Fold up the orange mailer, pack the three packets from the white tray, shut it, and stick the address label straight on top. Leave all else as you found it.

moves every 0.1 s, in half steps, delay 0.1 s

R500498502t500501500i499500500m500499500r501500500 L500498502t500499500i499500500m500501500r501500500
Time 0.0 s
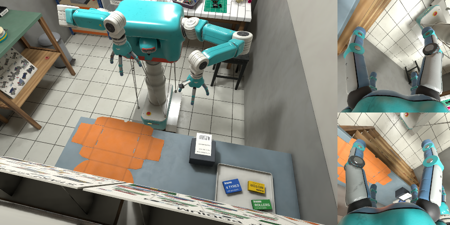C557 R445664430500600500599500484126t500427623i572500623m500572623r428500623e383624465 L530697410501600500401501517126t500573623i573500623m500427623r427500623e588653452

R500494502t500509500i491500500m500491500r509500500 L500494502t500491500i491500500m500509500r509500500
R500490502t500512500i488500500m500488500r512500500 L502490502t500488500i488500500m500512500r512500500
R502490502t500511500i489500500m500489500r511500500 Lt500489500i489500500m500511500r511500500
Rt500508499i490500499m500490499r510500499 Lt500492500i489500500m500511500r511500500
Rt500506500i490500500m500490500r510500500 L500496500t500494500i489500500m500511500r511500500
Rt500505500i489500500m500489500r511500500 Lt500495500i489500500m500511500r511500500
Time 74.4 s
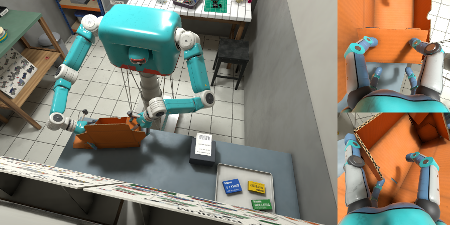C557 R403729367576564503510493401126t500416618i540500623m500590613r462500623e356691437 L455719370444583496437461567083t500548623i549500623m500452623r452500623e543704403

L494508499501504486500
L490516500502506474500
L488518499503502468500
L492518500503500466500
L494518501501500465500
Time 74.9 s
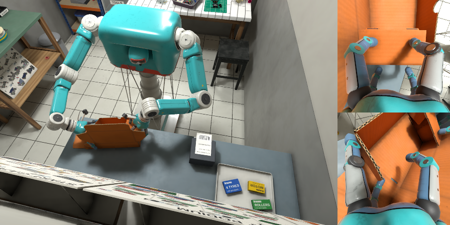C557 R403729367576564503510493401126t500416618i540500623m500590613r462500623e356691437 L454723369463593498431474568083t500548623i549500623m500452623r452500623e535699397

L496518501503500468500
L500516502503500468500i499500500
L504516501502500472500t500501500
L504518501504500480500
Li497500501
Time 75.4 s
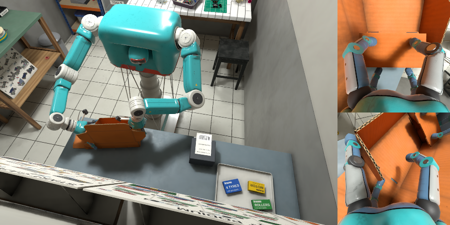C557 R403729367577564503510493401126t500416618i540500623m500590613r462500623e357691437 L454724369485599498428490568083t500549623i550500622m500452623r452500623e527693393

hold
hold
L495514503502500480500t500495500i493500501m500505500r505500500e474476488
L487508501503500468500e453452480
L487510501504500474500m500505500r505500500e462462486
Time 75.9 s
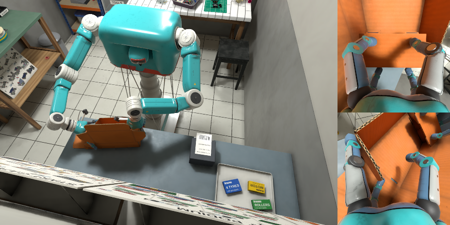C557 R403729367576564503510493401126t500416618i540500623m500590613r462500623e356691437 L452724369495600498427497568079t500547623i549500622m500454623r455500623e522688391

Lt500495500i494500501m500505500r505500500e485480493
L502510502t500495500i494500501m500505500r505500500
Lm500505500r505500500e498492498
L504514501m500505500r505500500
L506518501t500495501m500500499r499500500
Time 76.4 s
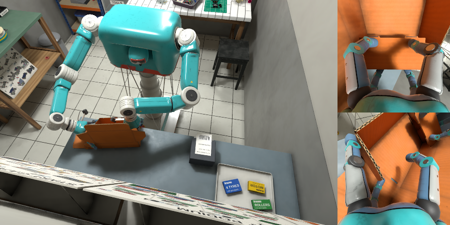C557 R403729367576564503510493401126t500416618i540500623m500590613r462500623e356691437 L452724369498600499427500568072t500545623i548500622m500459623r459500623e521683389

L508522502m500499500r499500500
L510526502m500499500
L512530501i499500500
L514532501i499500501
L516534501t500498500
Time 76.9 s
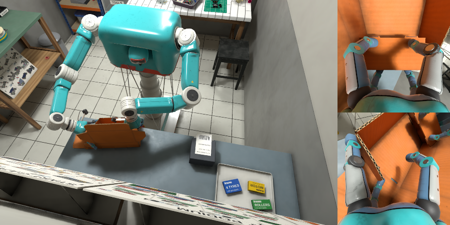C557 R403729367577564503510493401126t500416618i540500623m500590613r462500623e357691437 L452724369496600499427497568074t500545623i548500622m500458623r458500623e522684390

L518536502t500485498i478500498m500521496r521500496
L520538502t500470491i458500487m500540484r539500484
L520540502t500459484i445500474m500549471r549500471
L522540501i445500475m500546472r546500472
L522542501t500462486i449500477m500544473r544500474
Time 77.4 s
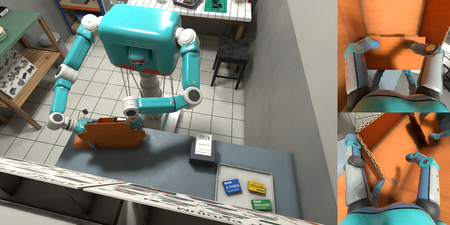C557 R403729367576564503510493401126t500417619i540500623m500590613r461500623e357691437 L453724369494600498427497568055t500537620i535500618m500469622r469500622e524685390

L520546502t500469488i461500483m500540474
L518548502i488500500m500538475r539500475
L518548504i507500511m500536476
R500500498500500500500 L500500498500500500500
L498500498
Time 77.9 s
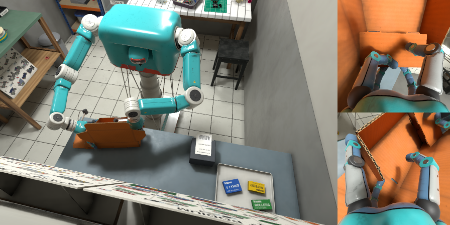C557 R403729367576565503510493401126t500416618i540500623m500589614r460500623e356691438 L455723369493600503424493564030t500527617i501500607m500484617r482500618e526685390

Rt500502501r499500500 Lt500481493i503500505m500523484r526500481
Rt500504502 Lt500497502i500500501m500510495r510500495
Rt500505502r499500499 Lt500507507i504500504m500505500r501500502
Rt500506503 Lt500508508i505500505m500503501r500500503
Lt500494502i492500497m500517493r514500494
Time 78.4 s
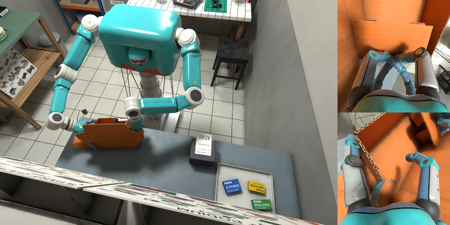C557 R402729367576564502509493401126t500418619i540500623m500589613r460500622e356691438 L454722368494600501425495566005t500510612i505500612m500492613r494500612e525684390

Rr498500500 L496522501t500493501i490500495m500518491r516500492
L496528501t500491499i487500493m500520489r517500490
R507502495 L496532501t500490497i485500490m500523486r518500487
R506500493 Lt500489496i484500488m500525484r520500485
R506500491 Lt500488495i483500487m500525483r521500484
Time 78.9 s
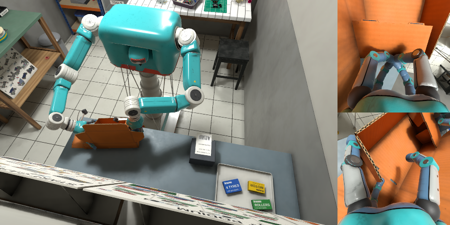C557 R402729367576564503509493401126t500418619i540500623m500589614r460500622e357691437 L454722368493600500425495566002t500508613i505500614m500492615r496500614e525684389

R507500487500502500500 Lt500488494i482500485m500526481r522500482
R507502487500508500500 Lt500487493i480500484m500528479r523500481
R504504489502510498500t500501501r500500501 Lt500486492i479500483m500528478r524500480
R506506489502508498500t500507505 Lt500485492i479500482m500529477r524500479
R508510491502508498500t500514508r499500502 Lt500485491i478500480m500530476r525500477
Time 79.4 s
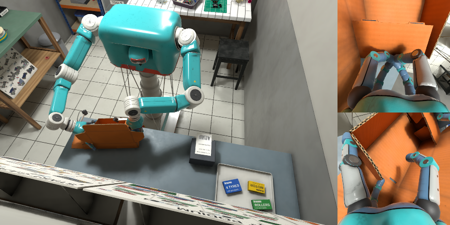C557 R402729365576564499505493400126t500412615i540500623m500586616r462500623e357691437 L454721368493600500425495565001t500507614i504500614m500492615r497500615e525684389

Rt500521511m500497502r497500502
R510512494t500523512m500496503r495500502
Rt500524511r492500501
hold
Rt500497498r493500499 Lt500484489i477500479m500530476r526500476
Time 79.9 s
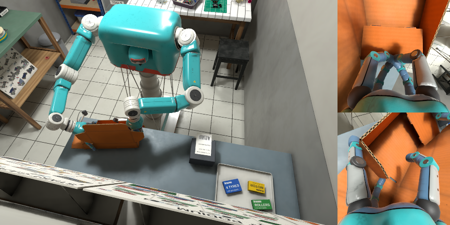C557 R402729365577564499505493400126t500424622i540500623m500586616r463500624e357691437 L454722368494600500425495566000t500507615i505500614m500493615r497500615e525684390

Rt500490494r490500498 Lt500483488
Rt500486491r490500497
Rt500489492r488500497 Li476500479
Rt500497498r486500499 Lm500530475
Rt500505503r485500501
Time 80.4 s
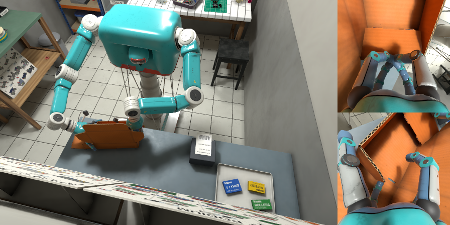C557 R403729364576564498502493400126t500409613i540500623m500585617r461500620e357691437 L454722368494600500425495566000t500507615i505500615m500493615r497500615e525684390

Lr527500476
hold
hold
L497520503500506492500t500485489i478500481m500528478r525500478
L495514503499512485500t500496498i490500493m500515492r511500492
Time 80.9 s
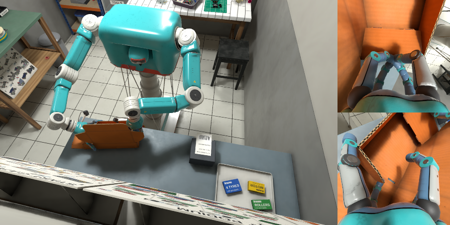C557 R403729364576565497502494400126t500415617i540500623m500584617r460500621e356691437 L454722368496600499426498567000t500507615i505500615m500493615r497500615e524683389

L495510503500510490500t500513506i512500505m500491505r488500505e486488497
L498504502t500521508i523500508m500478508r475500508e497486495
L500504498t500520506i523500507m500478507e503488497
Rt500504504r500500503 L501504496t500512503m500475507r477500507e505490497
Rt500512507r502500503 L502508498m500477505r479500505
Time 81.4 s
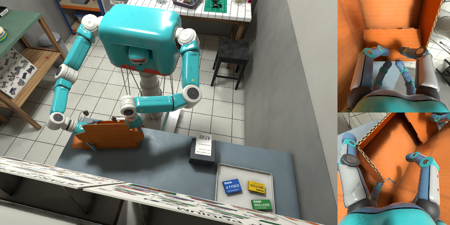C557 R403729364576565497502494400126t500415617i540500623m500584617r462500622e356691438 L454721368501600499429502570037t500528623i527500623m500478621r481500620e522679388

Rt500517510r504500503 L502512498m500480504r480500505
Rt500521510r500500503 L498516500m500491502r481500505
R504510501500500498500t500522510r495500502 L498518502m500503500r480500506
Rt500517507r490500500 L496522501m500508500r481500506
L494526501m500507499r480500506
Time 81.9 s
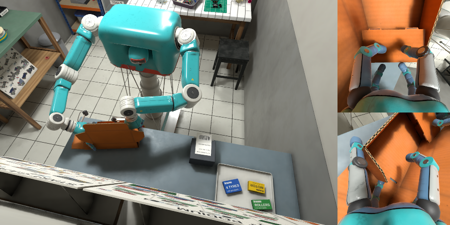C557 R402729365576564499504494400126t500422622i540500623m500586617r465500625e357691437 L454721367501600499429501570048t500529623i529500623m500467624r475500620e522678388

L494532501r480500506
L493538503r480500506
Rt500489493r492500498 L493544503m500503499r480500507
Rt500485490r489500497 L492550500r479500508
Rt500485489 L494554501m500504499r479500509
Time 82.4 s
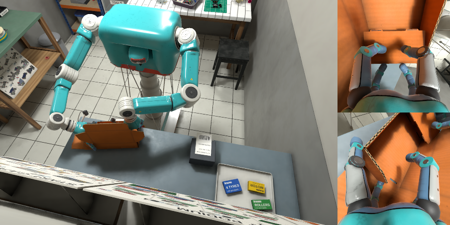C557 R403729365577564498503493400126t500413615i540500623m500586616r464500621e357691437 L452722367501600500429501570047t500529623i529500623m500468623r474500618e520678388

Rt500494495r486500498 L500560498m500505500r479500510
Rt500502502r483500500 L505562497r479500510
R499502494t500506505r484500501 L499502494500500500500t500501499i501500500
Lt500501500
Lr483500506
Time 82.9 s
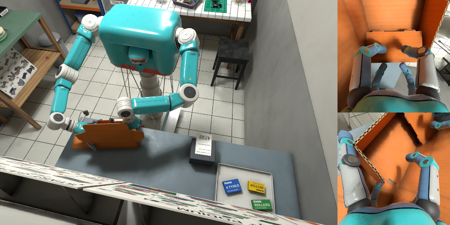C557 R403729364577564498503494400126t500412615i540500623m500585617r460500621e357691437 L452721366503600500429502570043t500529623i529500623m500473622r459500627e518678388

Rt500512507r501500503 Lr507500498
Rt500516509r504500503 Lm500500501r514500496
Rt500514508m500497502r507500503 L499510504t500499500r509500497
R502506502t500507504m499494503r504500503 Li499500501m500499502r484500498
Rt501505503m499493504r500500501 Lr489500499
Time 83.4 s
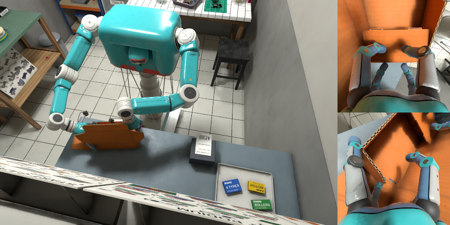C557 R403729364577564499503494400126t500420621i540500623m500585617r464500625e357691437 L452721366502600498429503570043t500529623i529500623m500473622r464500624e519678388

Rt501505503m499493504r497500499 Li499500500m500499501r500500499
L499510504504500501500r512500499
hold
Lt500496498i494500498m500503500r507500498
Rr498500499 Lt500489496i484500494m500514496r513500495
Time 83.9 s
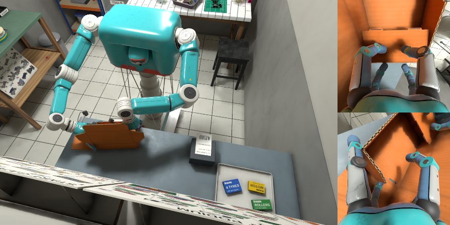C557 R403729364577564499504494400126t500419620i540500623m500584618r462500624e357691437 L452721366502600499429503570041t500527622i526500622m500472621r468500623e519678388

R502512498 L502502502505498505500t500494497i490500496m500509498r508500497
R502518500 L503496505505496507500t500506501i505500501m500498501r498500500
R502518500r496500499 L501494504505496505500t500517503i519500504m500488502r489500503
Rr492500499 L498496502t500516503i520500504m500485503r488500503
Rr489500500 Lt500510501m500489501
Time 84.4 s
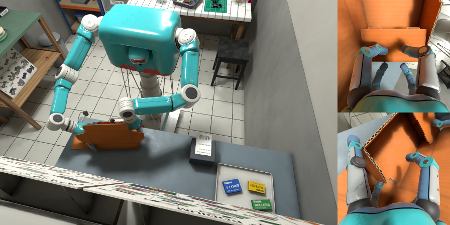C557 R403729364577564498504493400126t500418620i540500623m500584618r464500622e357691437 L452721366499600501427499568055t500535623i532500623m500466623r465500623e520679388

hold
Lr498500500
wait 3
L498502498
L498508498
L500514500
